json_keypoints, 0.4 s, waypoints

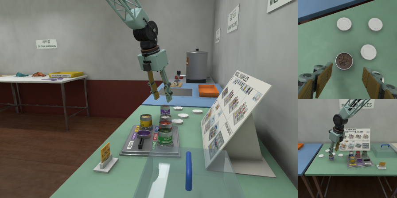R 862 466 976, 30 16 -94, 49 -87 0, 74. Base. Camera 493 -476 1205, 29 93 -23, 95 -30 -2
{"arm": {"points": [826.3, 446.7, 1088.9, 839.5, 507.1, 975.9, 885.0, 425.2, 976.3]}, "base": [0.0, 0.0, 0.000]}

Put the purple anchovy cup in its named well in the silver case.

{"arm": {"points": [849.2, 470.1, 1071.9, 863.4, 532.4, 960.1, 909.9, 451.2, 959.9]}, "base": [0.0, 0.1, 0.000]}
